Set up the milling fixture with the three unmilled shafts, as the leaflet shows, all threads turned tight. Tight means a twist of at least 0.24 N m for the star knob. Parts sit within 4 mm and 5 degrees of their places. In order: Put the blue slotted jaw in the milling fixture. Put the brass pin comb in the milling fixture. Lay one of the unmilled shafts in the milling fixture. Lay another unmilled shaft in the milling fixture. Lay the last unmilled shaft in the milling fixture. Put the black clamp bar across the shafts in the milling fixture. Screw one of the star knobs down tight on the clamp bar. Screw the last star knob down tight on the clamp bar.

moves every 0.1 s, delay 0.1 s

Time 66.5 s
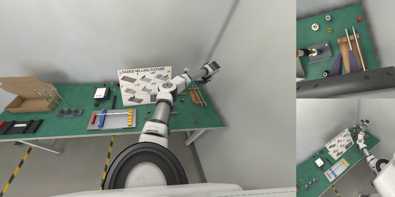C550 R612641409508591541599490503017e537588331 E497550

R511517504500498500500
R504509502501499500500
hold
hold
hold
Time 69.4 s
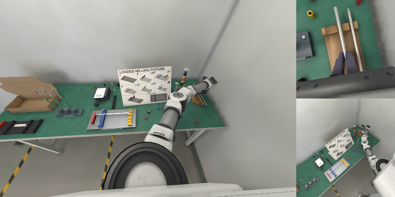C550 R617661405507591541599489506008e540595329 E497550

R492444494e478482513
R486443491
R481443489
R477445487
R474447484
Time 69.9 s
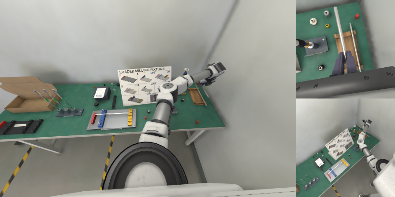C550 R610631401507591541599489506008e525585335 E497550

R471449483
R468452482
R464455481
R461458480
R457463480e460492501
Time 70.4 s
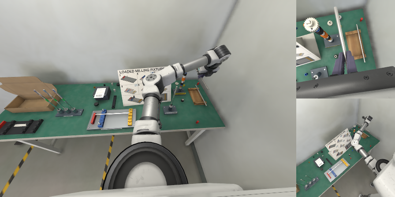C550 R593605391507591541599489506008e505576338 E497550

R453469480
R449478480e448482494
R445487480e438473488
R442498480499498500500e441487485
R442508482499496500500e444504482
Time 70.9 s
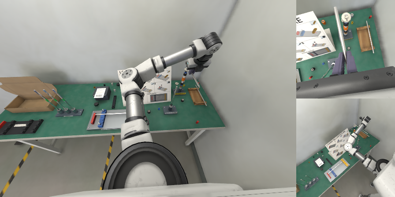C550 R567593381507591542599489506008e477569334 E497550

R443515484499495500500e445497477
R444520485499493500500e447500474
R444522485499490500500e452509473
R445524486499488500500
R445525487499485500500
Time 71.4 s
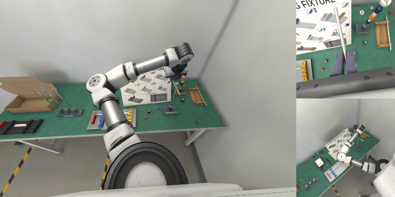C550 R537602372502591541597489520008e450572320 E497550

R445526486499483500500
R445525485499480500500e467512468
R445525486499478500500e468496466
R445525486499476500500
R445524484499475500500
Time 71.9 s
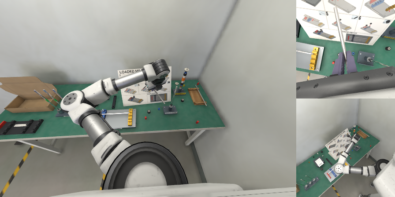C550 R507616364488591538584489553008e432576302 E497550

R445524484499475499500
R444524484499475499500
R445524484499475500500
R446523483499475500500e483497464
R445522483499476500500e484491463
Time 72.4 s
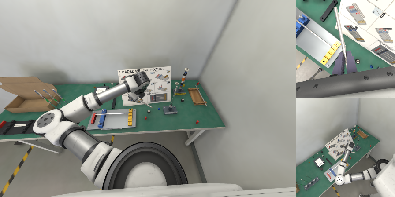C550 R478630355473592528551489585008e421581282 E497550

R444522483500476499500e486499461
R445523483500477499500e489510462
R446523483500477499500
R450524483499479500500
R455524485499481500500
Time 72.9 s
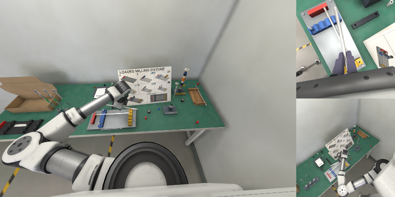C550 R448642346466593514510489599008e416585263 E497550

R466526489500486500500
R482529494500493500500
R494528498500498500500
R499524500
R500516500
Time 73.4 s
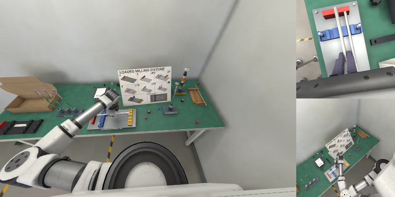C550 R436657342464593507493490599008e416592258 E497550

hold
hold
R501499500
hold
hold
hold
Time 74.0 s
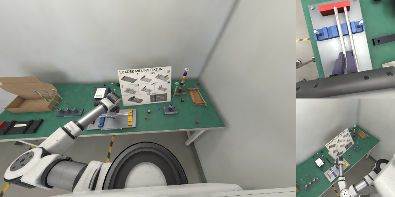C550 R436660342464593507493490599008e416592258 E497550

R499501499
R499503499500499500500
R499504499
R500505499
R500505500
R500504500
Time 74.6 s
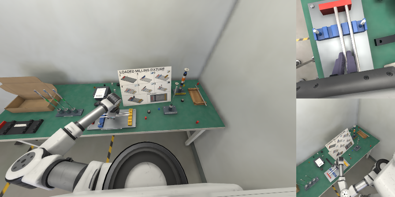C550 R436662341464593507492490599008e416594258 E497550

R499504500
R497503500
R498503500500500501500
R499503500500500503500
R500505500499500504500
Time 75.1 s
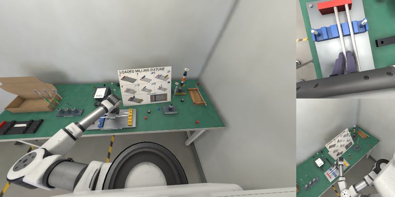C550 R435664342462592507492489599008e417594258 E497550

R500505500499500503500
hold
hold
R500500500500500500500
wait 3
R500500500500500500510
hold
hold
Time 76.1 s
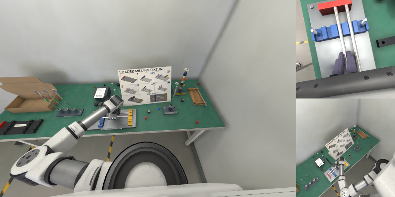C550 R435665342459591506493490599008e417594260 E497550

hold
hold
R502493500
R504483499
R506469499500501499500
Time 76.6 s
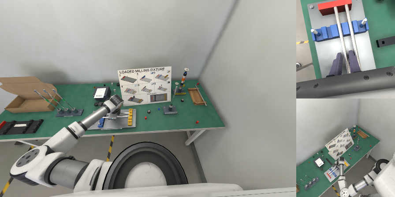C550 R436663341459591506493490599018e417593260 E497550

R507459501500502499500
R518460507499511498500
R534466514498523496500
R544472518497531496500
R548476520497533496500
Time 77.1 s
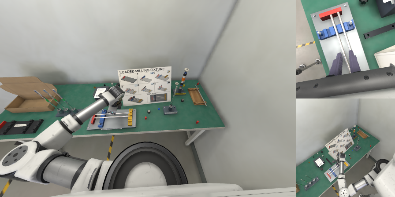C550 R449642346467593515522492597018e416583264 E497550

R549479521498534497500
R549479521500534498500
R549480520501534499500
R549480520501535501500
R549480520501535502500
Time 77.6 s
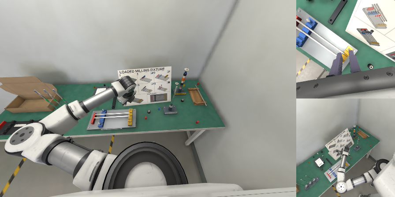C550 R473632356482594528571492570018e419577278 E497550

R549480520502534503500
R549480520502534505500
R550480519502534506500
R549480519503534506500
R549481519503534507500
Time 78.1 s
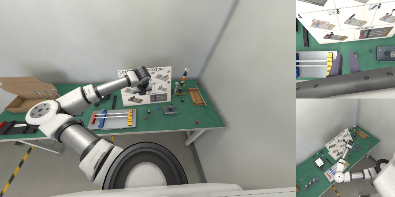C550 R499622367496592538599499514018e428569296 E497550

R549482519503534508500
R551484518503534509500
R551485517503534510500
R551487516503534510500
R552490515504534510500
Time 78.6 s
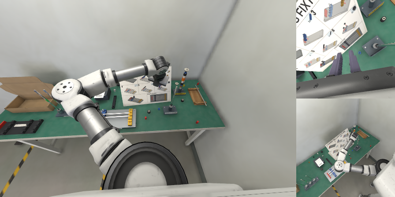C550 R529612378507591542583518447018e444561314 E497550

R553493514504533510500
R554497512504532510500
R554501510504532510500
R554505508505533510500
R554508506505533510500
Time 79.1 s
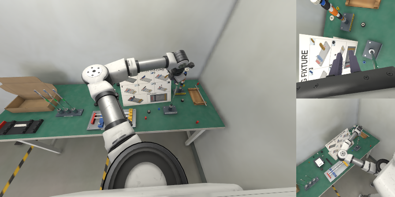C550 R558611384515590541533534412018e464559328 E497550

R553512504504533511500
R552515502504533511500
R551518501504533511500
R549520500504534511500
R548521498503534511500
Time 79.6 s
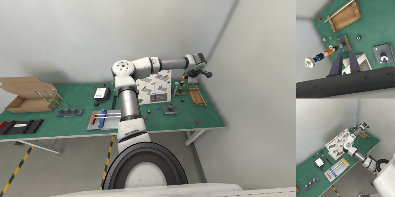C550 R583619386520591536476540412018e488562336 E497550

R547522497503534511500
R546523496503534511500
R545525495503535510500
R543526495503534509500
R541527495503533509500
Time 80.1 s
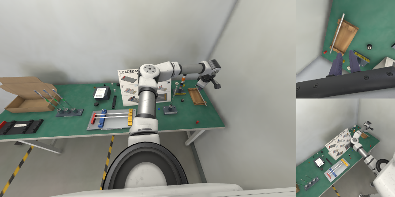C550 R610633384522594526418532453018e513569338 E497550

R537527495503530507500
R531526496502526506500
R522524498501519504500
R515522498501513502500
R507514499501507501500
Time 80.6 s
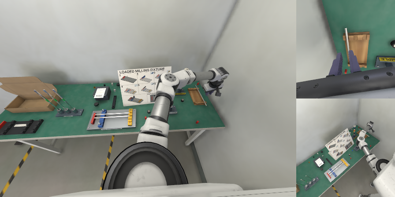C550 R624645382522596519403524490018e530578335 E497550

R502505499
R500500500
hold
R500500501
R499504508502499499500
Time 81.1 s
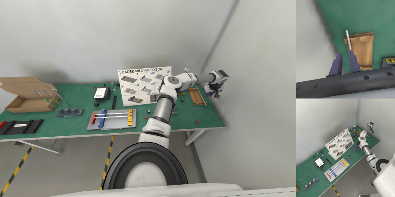C550 R626648382522596519403523494018e531579334 E497550

R498509518505499498500
R497517526507498498500
R497524529508498497500
R498528524507498497500
R500530517505498498500
